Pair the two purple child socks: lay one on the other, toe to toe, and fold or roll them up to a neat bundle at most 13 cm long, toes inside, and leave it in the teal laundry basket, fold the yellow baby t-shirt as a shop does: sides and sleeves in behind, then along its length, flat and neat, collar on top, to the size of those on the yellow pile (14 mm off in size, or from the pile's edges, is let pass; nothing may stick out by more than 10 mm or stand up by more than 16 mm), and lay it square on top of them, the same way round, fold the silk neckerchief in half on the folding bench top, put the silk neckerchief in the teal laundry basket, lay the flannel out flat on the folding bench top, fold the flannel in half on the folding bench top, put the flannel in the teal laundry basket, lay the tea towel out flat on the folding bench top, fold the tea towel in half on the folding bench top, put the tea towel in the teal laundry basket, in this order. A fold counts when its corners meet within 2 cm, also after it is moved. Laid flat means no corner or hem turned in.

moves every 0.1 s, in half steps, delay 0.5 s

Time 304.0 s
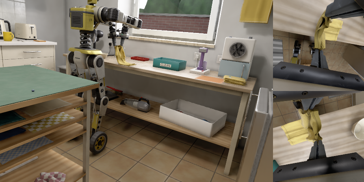C516 R467536805484599501418486556003e504480736 L452536781521596482582473449003e375475817

R547446466497500503500 L547444466
R544446465 L544446465e546464474
R541450468496500501500 L542450467
R538456468 L539456469
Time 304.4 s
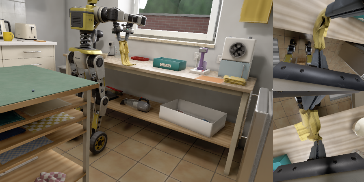C516 R478523797483598499418486556003e512474728 L463522773524595481581470450003e386470814

R534462472 L532464473
R529468475498500501500 L529468475
R524474479 L526472478
R521478482 L521478482
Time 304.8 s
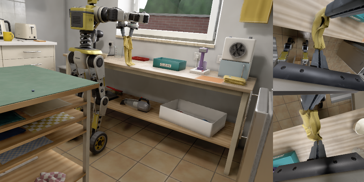C516 R488511789481598497419486556003e516469721 L473510765524595481581470450003e397463808

R515486487 L514486488
R508494494 L508494494
R502498499
L500500500
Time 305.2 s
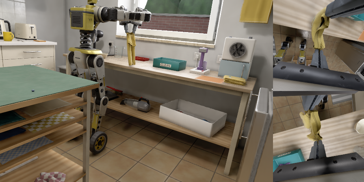C516 R495503783481598496419486557003e519466716 L480503760524595481581470450003e404459802

R498502501 L498500501
R497504503 L497504503
R490514506 L490514506
R482524510 L482524510
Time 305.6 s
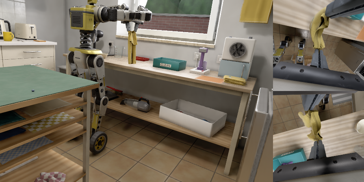C516 R497500781480598496419486557003e520466715 L483500757524595481581470450003e406458800

R475532516e493506516 L476530515
R469534519 L471534519
R463536524502498499500 L463538524
R455542528 L454542529501500502500e455514530
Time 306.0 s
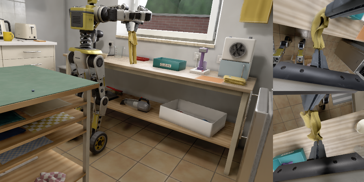C516 R497501781481598496419486557003e519466715 L482501757524595481581469450003e405459801

R448548531503500497500 L446546532503500503500
R443550535 L443550535502500506500
R443552535504500499500 L443554535502500506500
R444556537504500499500 L443556535504500507500
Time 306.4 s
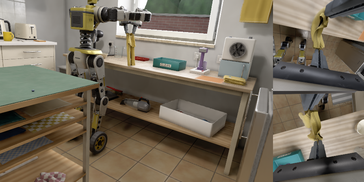C516 R490509786481598496419487556003e518469719 L475509762524595481581469450003e399463806

R443562535504500499500 L443560535506500510500
R442566536503500497500e464522541 L442564536508500512500
R442568536503500497500 L440568538509500513500
R443566535504500499500 L443566535510500515500
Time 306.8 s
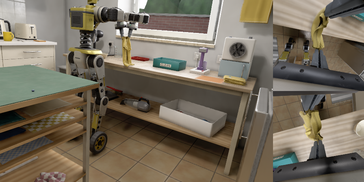C516 R480518792482598497418487556003e513474727 L465518768522596482582472449003e388467813

R455554528504500499500 L455554528509500513500e487506503
R469536519 L469538519506500510500e493504501
R485518510 L484518509
L495506504
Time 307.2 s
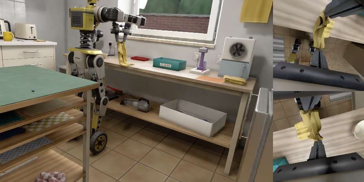C516 R468532800484599499418487556003e505479736 L453531776515598487583481448003e379472816

L500502500501500502500
hold
hold
hold
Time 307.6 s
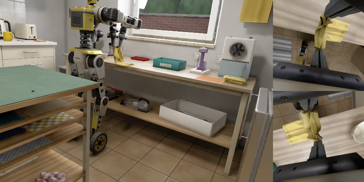C516 R459542805484599501418486556003e500483740 L444542781506599492584491447003e377474817

hold
hold
hold
hold
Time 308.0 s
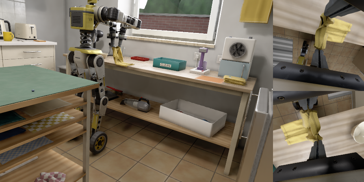C516 R459542805484599501418486556003e500484740 L444542781505600493584491447003e377474817

hold
R512506492501500502500 L513506494503500503500
R528512484504500505500 L528512487504500507500
R542518478505500509500 L542518478506500510500
R547520476505500509500 L549520474506500510500
R549518474505500509500 L550518473506500510500
R550514473505500509500 L550514473508500509500
R552514472505502509500 L550514473506500508500
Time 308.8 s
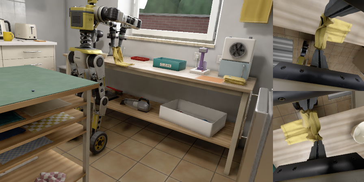C516 R460543804483599502418485556003e502484737 L446543781504600493584493447003e382475815

R550518473504502507500 L550516473505500506500e559508458
R548524473505500506500 L548522473e552512459
R543530474504500505500 L543528474501500502500e549516459
R536530477503500503500e515508469 L536530477501500502500
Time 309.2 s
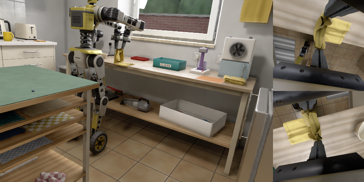C516 R471547799477597506420478555003e510488727 L456547775496600498585502447003e398477808

R525524484 L527524482501500502500
R515512490501500502500 L513514491
R505506496
hold
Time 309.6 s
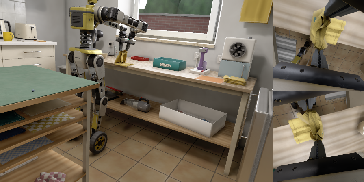C516 R481551793472595510421471555003e516491717 L466551769492600501584508447003e409480799

hold
hold
hold
R500500500495498504500 L504500507503500497500
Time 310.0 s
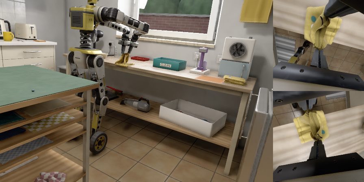C516 R486556790470595511422469555003e517492714 L471555766491600502584509447003e413482794

R500500500491498505500 L509500513507500496500
R500500500488498508500 L513500518509500495500
R502500499488498508500 L516500518510502494500
R503500497490498506500 L513500515509502495500
R502502499492498506500 L511502509506500498500
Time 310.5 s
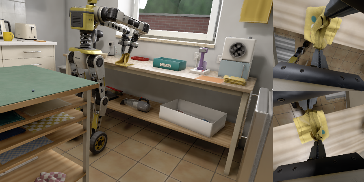C516 R486556790470595510422469555003e517492715 L471555766491600502584509447003e413482795

R503506497 L507508505
R505514496 L504514499502500499500
R507522496 L506520495
R509526495 L506526492
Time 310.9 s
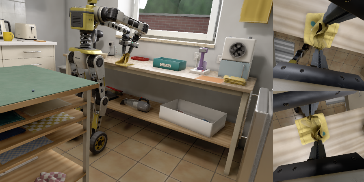C516 R486556790465594502423470556003e515492718 L474555770495600508584509447003e414481794

R509528495 L506528492
R510528497 L508528494
R507526496502500499500 L506526492
R507526496 L505524490497500500500
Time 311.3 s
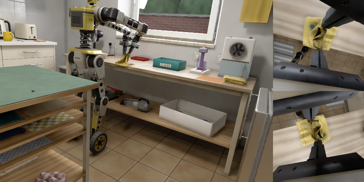C516 R487558789463593499423470556003e514494719 L475557770496599511584509447003e415482792

R509524495506500498500 L504522489496500501500
R507522496507502496500 L502522487494500502500
R509520495506502498500 L503522485494500502500
R509522495507500499500 L504522486494498500500
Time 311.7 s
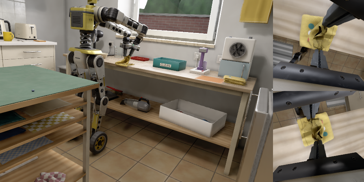C516 R489564788463593499423469556003e514496718 L477563769496599510584509447003e416486789

R509522495509500498500 L502522487494500500500
R506522495507502496500 L502522487494500502500
R507522496507502496500 L504522486494500502500
R510522497507502499500e504502489 L504522486496500501500
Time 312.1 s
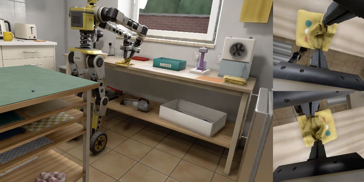C516 R491569787465593503423469556003e514499716 L478568766495600507584508447003e417490787

R507518496506500500500 L502518490496500501500
R504510499504500499500 L500512494
R502506499
hold
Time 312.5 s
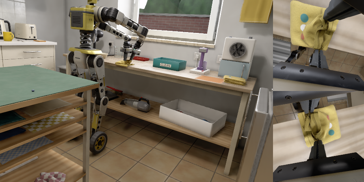C516 R493574786467594509423467555003e515501712 L478574763494600502584506447003e418494784

hold
R500504497501500502500 L500504497499500498500
R500508494503500503500 L501508492
R502510493504500505500 L501510492499500498500
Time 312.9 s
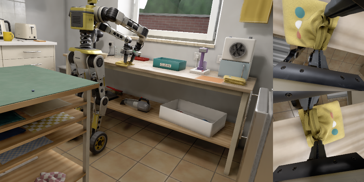C516 R494577786467594512423466554003e515501711 L479577761494600500584505447003e418496782

R502508493503500503510 L502508493499500498510
R500506497500500503504 L500506497499500498504
R498502501501500502508 L499502498500500500505
hold
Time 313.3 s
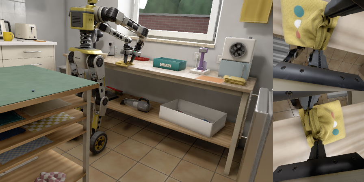C516 R494578785466593513423465554003e515501710 L479577761494600499584504447003e418497782

hold
hold
hold
hold
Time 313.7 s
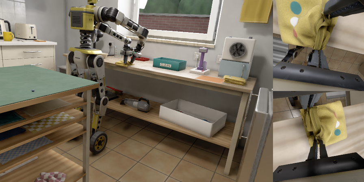C516 R494579784464592514424463553014e515502709 L479579760495600499584503447013e418497782

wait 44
R500500500500500500504 L500500500500500500505
hold
hold
hold
hold
hold
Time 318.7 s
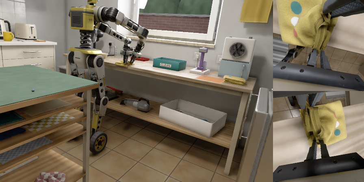C516 R494579784465592514424463553018e515502709 L479579760495600499584504447018e418497782

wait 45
R502496499 L502496499499500498500
R503490497 L503492497497500497500
R503486497 L504488499496500493500e496486517
R505486496 L506486498495500491500
R510488494497500500500 L509486495494498492500
R513490491497500497500 L513490491492500491500
R513492491497500497500 L513490491494500490500
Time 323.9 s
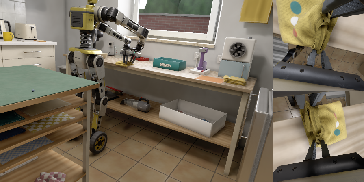C516 R494577784465592515424463553018e516502708 L479577759497600498584501447018e417497782

R512488492496500495500 L510488494495500491500
R504474499494500492500 L503474497
R494460508491500489500 L493460504
R487444516488498486500 L485444510
